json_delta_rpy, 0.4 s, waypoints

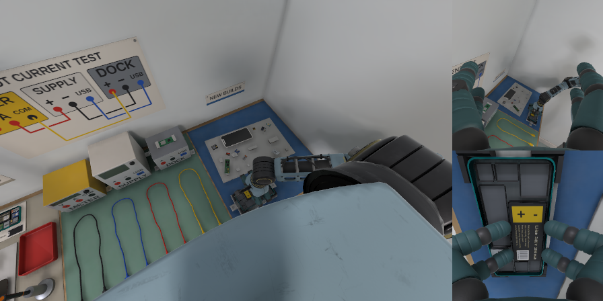R 240 -228 24, 1 -1 -100, 100 1 1, 32, tips 19 -24 109, 19 24 109, -19 24 109, -19 -24 109. L 427 312 651, 25 -96 -7, -88 -26 40, 112, tips 19 66 131, 19 -66 131, -19 -66 131, -19 66 131. Base. Head -28 60. Camera 111 -31 720, 44 -24 -87, -48 -88 0

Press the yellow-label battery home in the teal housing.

{"right": {"position": {"x": 0.2, "y": -0.2, "z": 10.6}, "grip": 0.29, "thumb": {"thumb_x": 0.0, "thumb_y": -0.1, "thumb_z": 0.0}, "index": {"index_x": 0.0, "index_y": 0.1, "index_z": -0.1}, "middle": {"middle_x": 0.0, "middle_y": 0.1, "middle_z": -0.1}, "ring": {"ring_x": 0.0, "ring_y": -0.3, "ring_z": -0.1}}, "left": {"position": {"x": -0.2, "y": 0.0, "z": 0.1}, "rotation": {"roll": 0.0, "pitch": -0.1, "yaw": 0.0}}, "base": {"forward": 0.1, "left": 0.0, "turn_left": 0.0}}
